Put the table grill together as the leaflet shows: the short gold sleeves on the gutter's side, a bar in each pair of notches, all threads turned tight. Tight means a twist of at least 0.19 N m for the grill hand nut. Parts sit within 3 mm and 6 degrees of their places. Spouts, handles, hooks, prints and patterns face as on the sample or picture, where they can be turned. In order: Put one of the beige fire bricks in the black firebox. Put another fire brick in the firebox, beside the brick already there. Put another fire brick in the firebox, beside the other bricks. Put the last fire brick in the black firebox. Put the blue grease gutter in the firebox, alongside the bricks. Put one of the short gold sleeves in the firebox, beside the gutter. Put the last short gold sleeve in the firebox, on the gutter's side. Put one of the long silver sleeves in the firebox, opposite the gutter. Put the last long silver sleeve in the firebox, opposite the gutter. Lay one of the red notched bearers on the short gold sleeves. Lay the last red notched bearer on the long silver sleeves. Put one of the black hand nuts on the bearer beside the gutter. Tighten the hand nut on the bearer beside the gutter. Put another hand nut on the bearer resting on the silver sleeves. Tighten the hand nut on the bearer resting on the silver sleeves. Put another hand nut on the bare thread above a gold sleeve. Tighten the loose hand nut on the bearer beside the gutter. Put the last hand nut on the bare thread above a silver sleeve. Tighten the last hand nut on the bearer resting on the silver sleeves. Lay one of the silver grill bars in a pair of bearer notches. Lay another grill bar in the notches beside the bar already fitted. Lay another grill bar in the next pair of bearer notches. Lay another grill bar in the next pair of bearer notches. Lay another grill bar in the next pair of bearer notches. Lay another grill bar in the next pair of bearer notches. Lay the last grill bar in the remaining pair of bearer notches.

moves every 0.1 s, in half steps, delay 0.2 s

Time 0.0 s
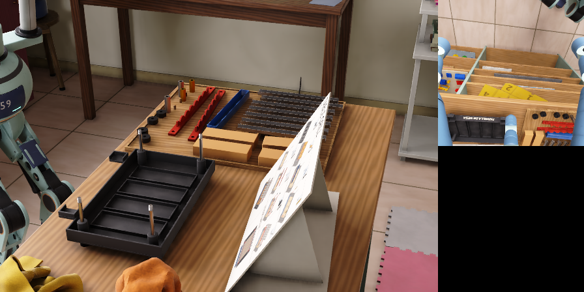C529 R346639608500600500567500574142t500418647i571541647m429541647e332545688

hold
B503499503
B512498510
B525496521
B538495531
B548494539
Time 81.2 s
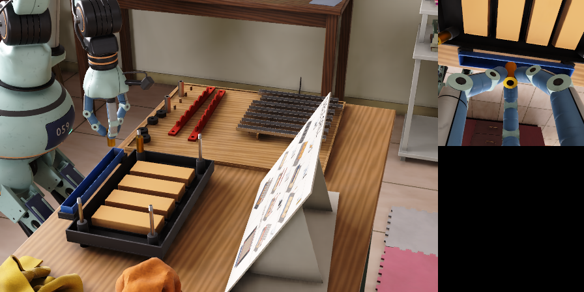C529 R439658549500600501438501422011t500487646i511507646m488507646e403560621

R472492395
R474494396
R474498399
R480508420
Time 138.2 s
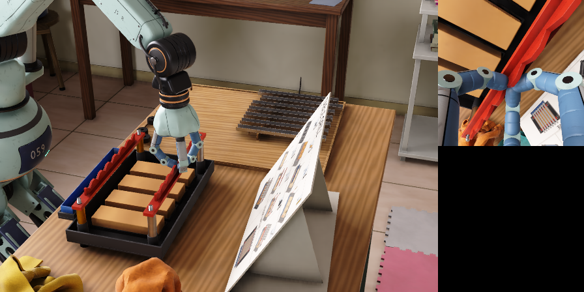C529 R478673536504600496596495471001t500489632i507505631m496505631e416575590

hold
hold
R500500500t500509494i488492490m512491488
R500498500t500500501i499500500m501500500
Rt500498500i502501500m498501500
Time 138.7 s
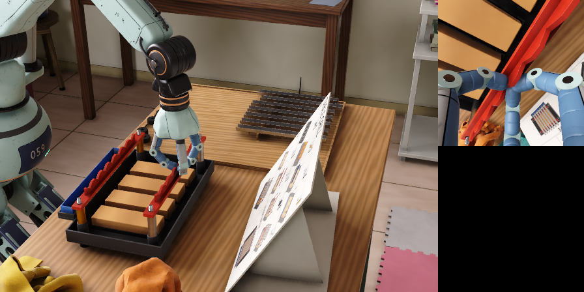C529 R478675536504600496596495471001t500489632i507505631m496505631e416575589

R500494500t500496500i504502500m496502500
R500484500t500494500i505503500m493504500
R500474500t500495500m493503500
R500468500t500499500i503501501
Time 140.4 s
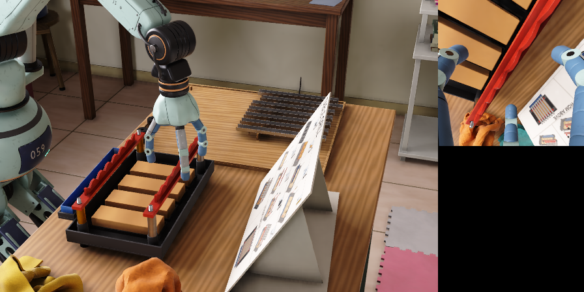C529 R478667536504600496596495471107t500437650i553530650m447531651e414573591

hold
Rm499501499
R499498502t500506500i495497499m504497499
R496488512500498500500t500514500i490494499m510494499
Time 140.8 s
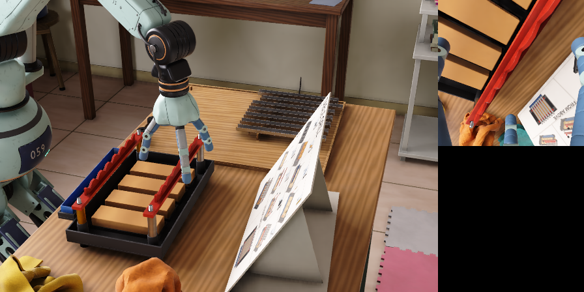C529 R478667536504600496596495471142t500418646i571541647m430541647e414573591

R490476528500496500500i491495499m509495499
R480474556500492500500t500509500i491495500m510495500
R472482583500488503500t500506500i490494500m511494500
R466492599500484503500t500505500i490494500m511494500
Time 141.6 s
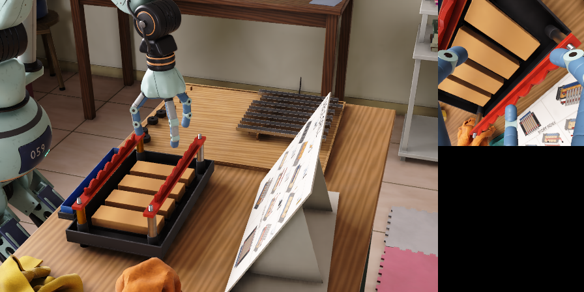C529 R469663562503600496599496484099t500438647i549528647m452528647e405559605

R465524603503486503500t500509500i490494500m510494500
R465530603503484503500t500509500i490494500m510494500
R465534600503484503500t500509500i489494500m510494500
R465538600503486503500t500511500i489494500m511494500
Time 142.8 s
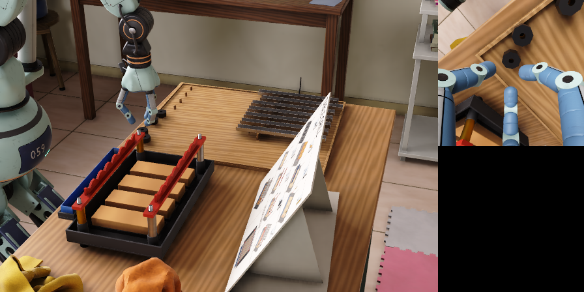C529 R450684616500600500599500512029t500472645i517510644m483510644e399551623

hold
R501502498
R500512500
R500524500
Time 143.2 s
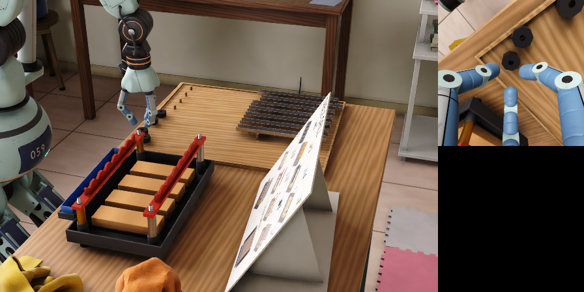C529 R450684617501600500599499512030t500476647i519511646m481511646e399551623

R500532500
R500536500500502500500
R500532500
R500524500
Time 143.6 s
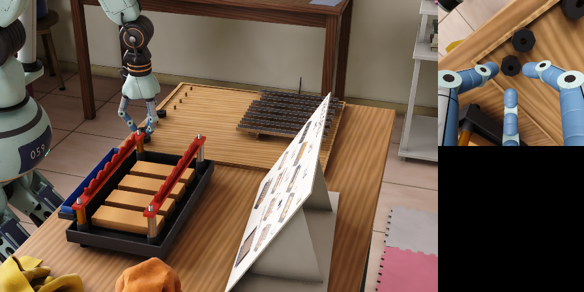C529 R450690617500600500599500512033t500475647i521512647m478512646e403553622

R500520500
R500516500
R500510500
hold
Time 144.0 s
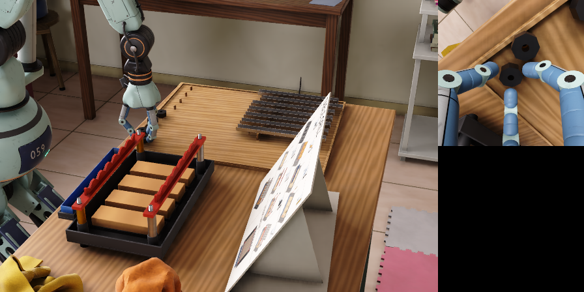C529 R450695617500600500599500511033t500475647i521512647m478512646e408556621

hold
hold
Rt500506500i496497500m504498500
hold
Rt500506500i495497500m504498500
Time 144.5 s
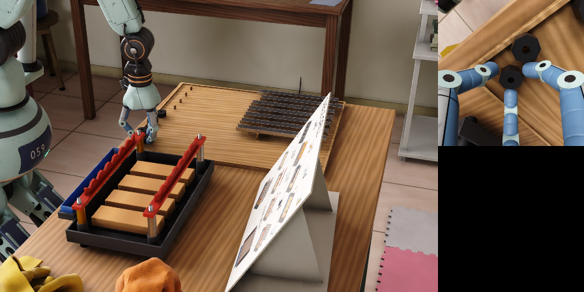C529 R450696617501600500599499511033t500475647i521512647m478512646e409557621

Rt500502500i499500500m501500500
Rt500505497i494497497m506497497
Rt500509495i489493494m511493494
Rt500511495i485491492m514491493
Rm513492494
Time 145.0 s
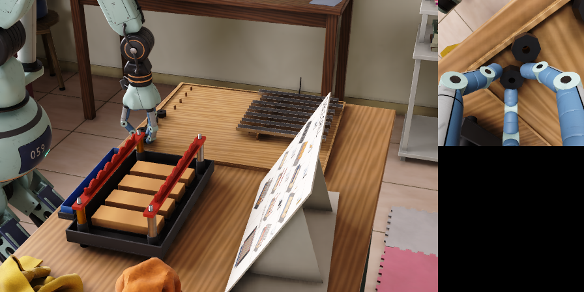C529 R450696617501600500599499511026t500480647i518511647m481511647e409557621

R500490500i486492493m513493494
R500476500
R501456493500496500500
R501434480499492502500
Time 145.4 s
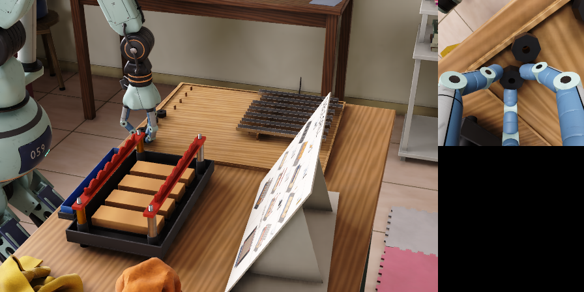C529 R450695617500600500599500511024t500481646i517510646m482510646e408556621

R502424460500484500500
R502428434500472500500
R503432417500464500500
R504434413499464502500
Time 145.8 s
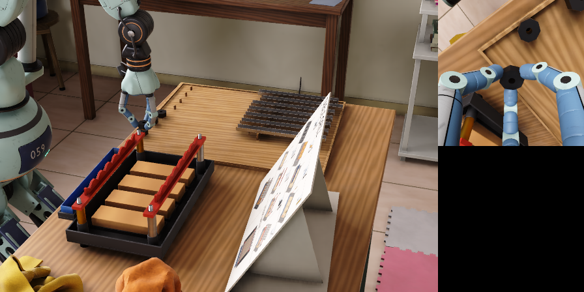C529 R450682612501600500598499518024t500481646i517510646m482510646e398551622

R504434413499464502500
R503440417499464502500
R503460430500470500500
R502490450500478500500i487491493m514494494
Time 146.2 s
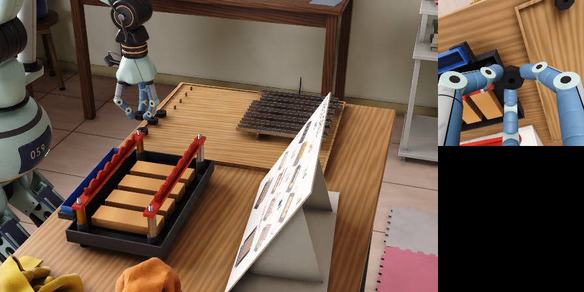C529 R450668594501600500590499543024t500481646i517510646m482510646e390548619

R500508474499488502500
R500506490
hold
R500500500498500499500
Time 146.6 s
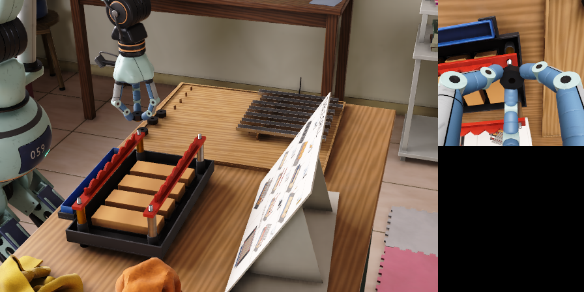C529 R451663583500600501581499558024t500481646i518510646m482510646e391548617

hold
hold
R500512500
R500524500
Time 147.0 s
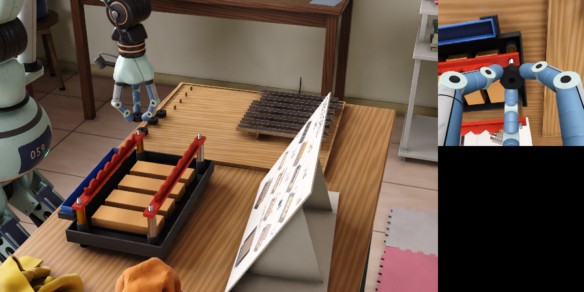C529 R451664582500600500581500558024t500481646i518509646m483510646e391548617

R500526500
R500520500
R500516500
R499514502i486493493m512494494
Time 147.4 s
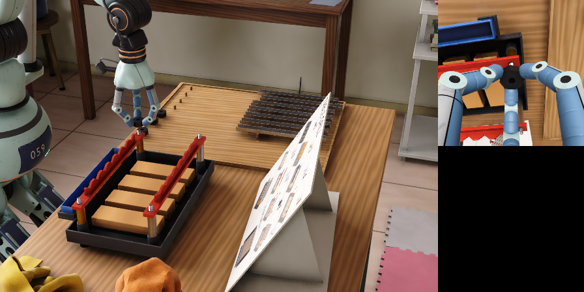C529 R451667582500600500581500558024t500481646i518509646m483510646e393549616

R499514502
R500512500
R501508498
hold
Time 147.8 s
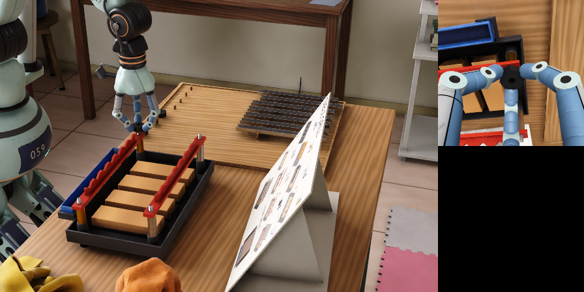C529 R451671583500600500581500558024t500481646i518510646m482510646e395550615

R500502500
hold
R500502500502500501500t500508497i489494495m510495496
R500500500t500503499i496498499m503498499
R500496500t500499500i501500500m499500500
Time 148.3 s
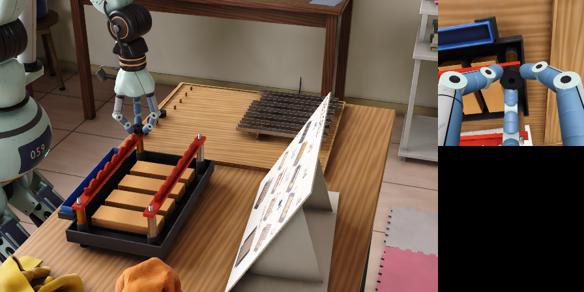C529 R451671583500600500581500558024t500481646i518510646m482510646e395551615

R502488501498500499500t500497500i503501500m497502500
R502480501498494499500t500497500i503502500
R500484503500460500500
R500494500499426502500t500498500i501501500
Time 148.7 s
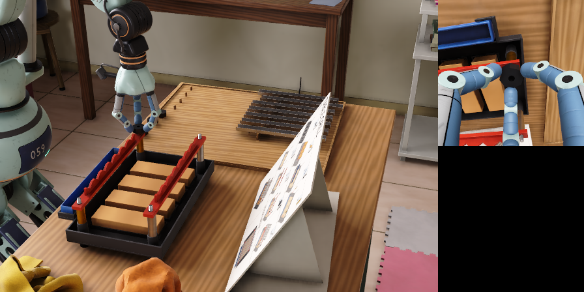C529 R451670583500600500581500558028t500479647i520511647m481511646e394550615

R500500500500410500500
R500500500500406500500
R500500500500406500500t500499500
R500500500500404500500
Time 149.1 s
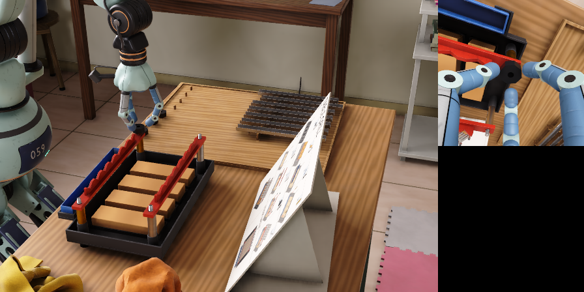C529 R451668583500600500539500592032t500476647i521512647m479512646e393550616

R500500500500406500500
R500500500500406500500
R500500500500406500500
R500500500500414500500
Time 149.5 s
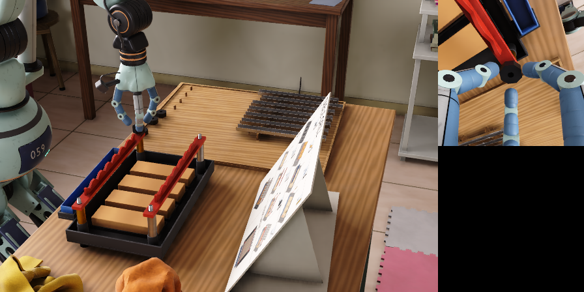C529 R451668583500600500469500595033t500475647i521512647m479512646e393550616

R500500500500446500500
R500500500500480500500
hold
hold
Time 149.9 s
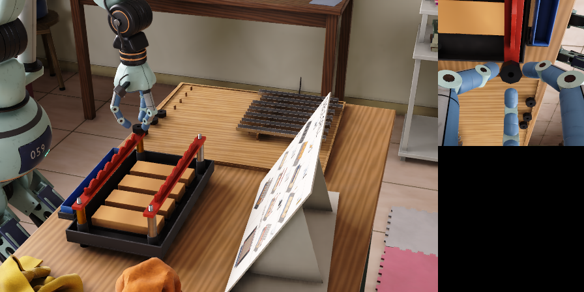C529 R451668583500600500427500569033t500475647i521512647m479512646e393550615

R500504500t500505500i495498500m503498501
R500508500
R500508500t500505500i495498500m504498500
R500504500500508500500t500505500i496497500m505497500
R500500500500546500500t500506497i493495496m508495496
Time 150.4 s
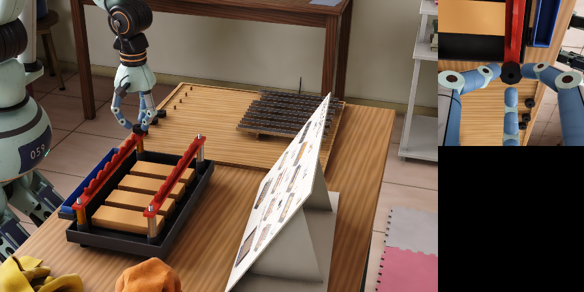C529 R451669583500600500427500568029t500478647i519511647m480512647e394550615

R500500500500588500500t500505497i493496496
R500502500500606500500
R500504500500612500500t500503499i493497498m506496498
R500502500500614500500t500504499i492497497m507496497
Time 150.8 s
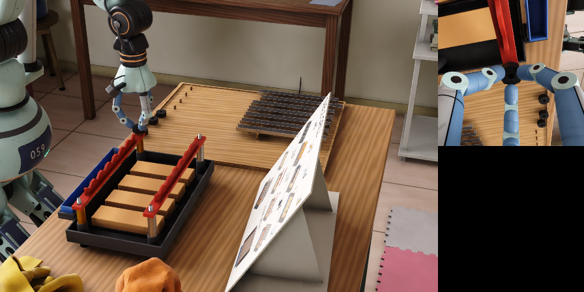C529 R451669583500600500453500588016t500484645i515507645m486509645e394550615

R500504500500612500500i491496497m508495497
R500504500500612500500t500505498i490496496m509495496
R500504500500612500500t500506498i489495495m510494495
R498504499500614500500t500507497i489495494m511494494
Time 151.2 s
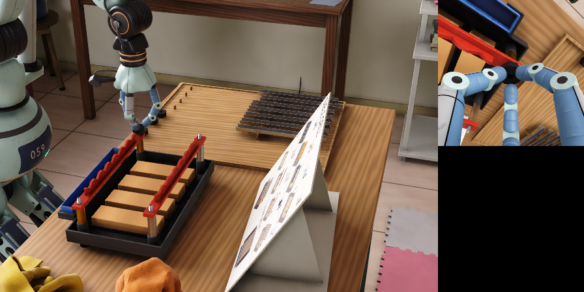C529 R451669583500600500534500594016t500485645i514507645m486508646e394550615

R498504499500612500500t500508496i488494493m513493493
R500504500500612500500t500509496i487493493
R500504500500612500500i485493492m515492492
R498504499500614500500t500510495i484492491m516491491
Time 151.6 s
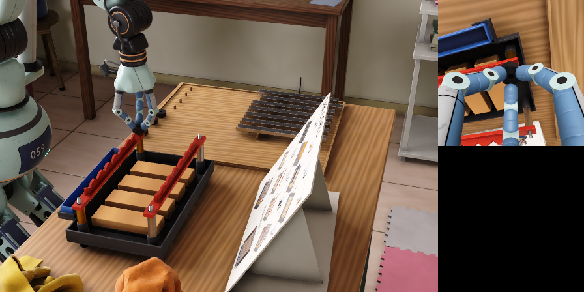C529 R451669583500600500592500538015t500485645i514507646m485508646e394550615

R498504499500614500500t500511494i483491490m517491490
R500504500501612498500m517490490
R500504500501612498500
R500504500500612500500
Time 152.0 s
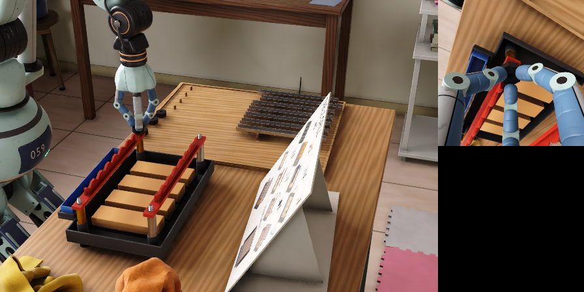C529 R451669583500600499590500457015t500485645i514507646m485508646e394550615

R499504502502612501500
R499504502500612500500
R499504502500612500500
R499504502501612498500
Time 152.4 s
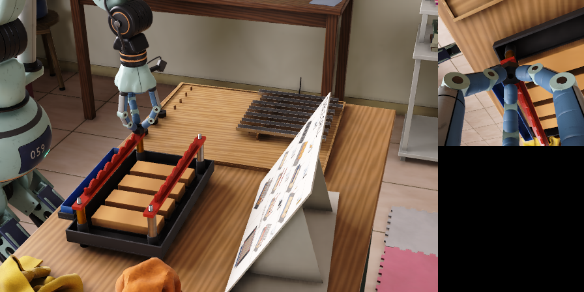C529 R451669583500600500528500404015t500485645i514507646m485508646e394550615

R500504500501614498500
R500504500500612500500
R502504501500612500500
R502504501500612500500
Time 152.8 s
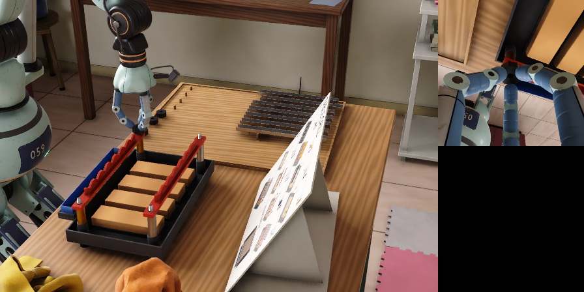C529 R451669583500600500448500414015t500485645i514507646m485508646e394550615

R502504501500612500500
R502504501500612500500
R502504501500606500500
R500504500500568500500
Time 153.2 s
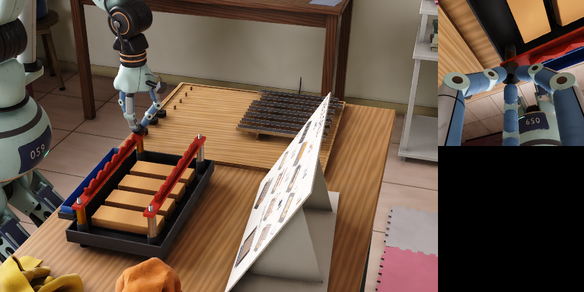C529 R451669583500600500402500480015t500485645i514507646m485508646e394550615

hold
hold
hold
R502498501t500510495i485492491m515492491
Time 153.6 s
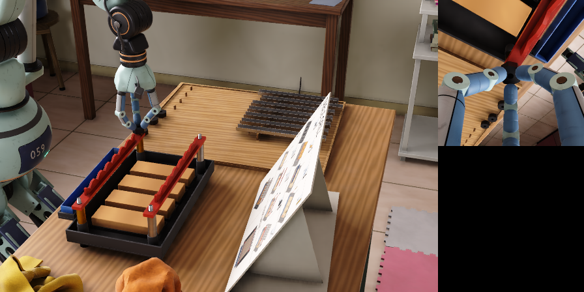C529 R451669583500600500405500530015t500485645i514507646m485508646e394550615

R502494501500492500500t500503498i493497496m508496496
R502494501498454499500t500496501i502502500m499501500
R500494500498412499500t500493502i505504501m495503501
R500498500500392500500t500492502i506504501m494504501
R501500498502390501500i504503501m496503501
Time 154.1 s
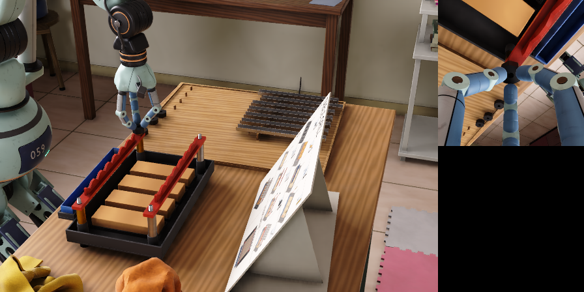C529 R451669583500600500401500516015t500486644i514508645m486508646e394550616

R501500498500390500500
R500500500500390500500
R499500502500388500500
R500500500500388500500
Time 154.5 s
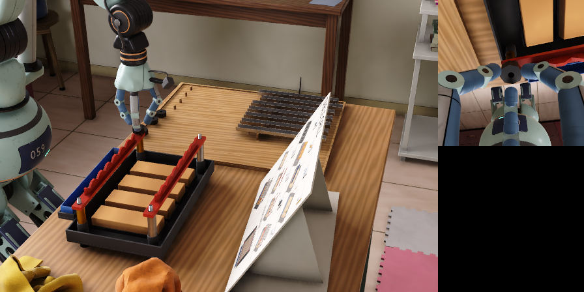C529 R451668583500600500421500439028t500478646i519511646m481511647e393550616

R500500500500388500500
R500500500502388501500
R500500500502388501500
R500500500500388500500
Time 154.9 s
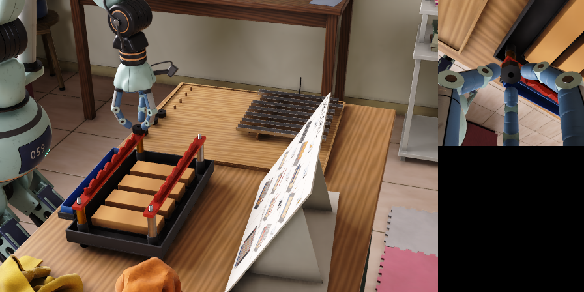C529 R451668583500600500492500400028t500478646i519511646m481511647e393550616

R500500500500390500500
R500500500500390500500
R500500500500388500500
R500500500500390500500
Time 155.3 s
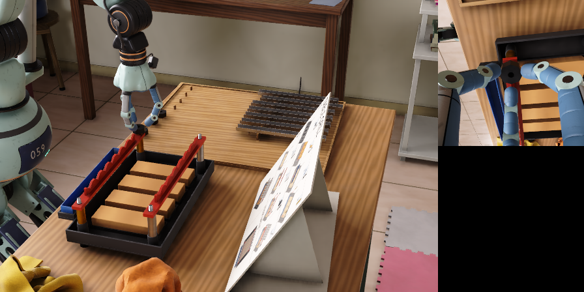C529 R451668583500600500568500427028t500478646i519511646m481511647e393550616

R500500500500390500500
R500500500500388500500
R500500500500388500500
R500500500500388500500
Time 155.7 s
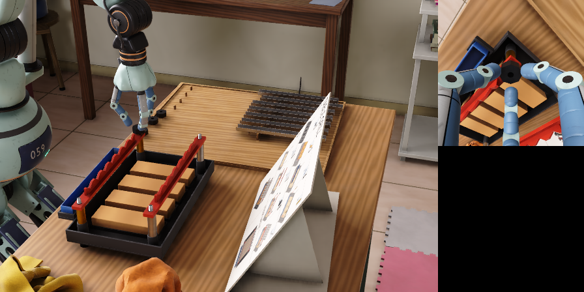C529 R451668583500600500600500502028t500478646i519511646m481511647e393550616

R500500500500388500500
R500500500500388500500
R500500500498388499500
R500500500498390499500
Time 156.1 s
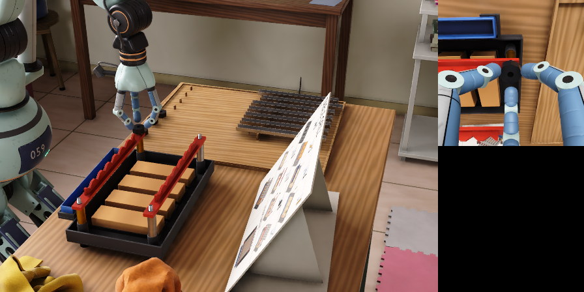C529 R451668583500600500566499575028t500478646i519511646m481511647e393550615

R500500500499388502500
R500500500499388502500
R500500500500388500500
R500500500500398500500
